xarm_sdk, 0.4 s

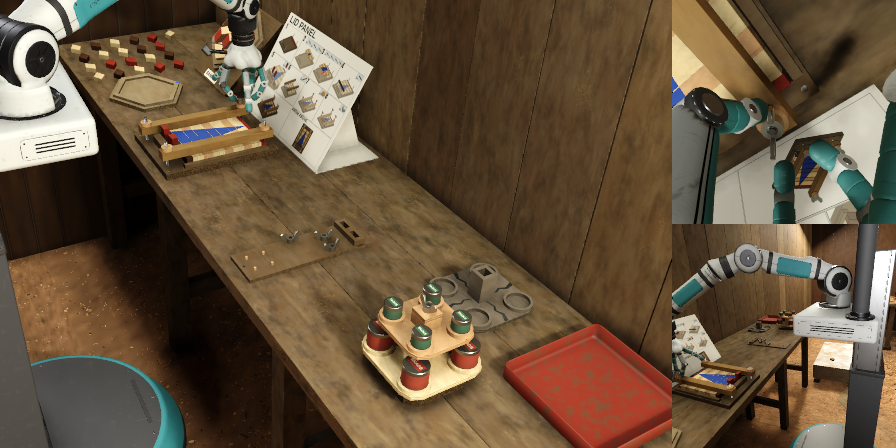R 657 371 891, 0 0 -100, 100 5 0, 44, tips 0 -32 147, 111 -36 131, 17 24 147, -17 24 146, -112 -36 129. Base. Camera -96 -1494 1827, 41 72 -56, 88 -47 5
arm.set_servo_cartesian([657.4, 371.3, 890.6, -179.8, -0.1, 92.7])
arm.set_gripper_position(239)
arm.move_thumb(0.0, -31.7, 147.0)
arm.move_index(110.8, -35.9, 131.2)
arm.move_middle(17.4, 23.7, 146.6)
arm.move_ring(-17.2, 24.1, 146.2)
arm.move_little(-112.4, -36.1, 129.2)
base.move(0.0, 0.0, 0.0)

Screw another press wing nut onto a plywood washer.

arm.set_servo_cartesian([657.8, 364.9, 908.0, -179.9, -0.1, 92.6])
arm.set_gripper_position(182)
arm.move_thumb(0.0, -29.9, 146.4)
arm.move_index(112.8, -36.8, 129.2)
arm.move_middle(13.4, 18.0, 146.2)
arm.move_ring(-14.1, 18.8, 146.2)
arm.move_little(-111.8, -36.4, 129.5)
base.move(0.1, -0.1, 0.0)
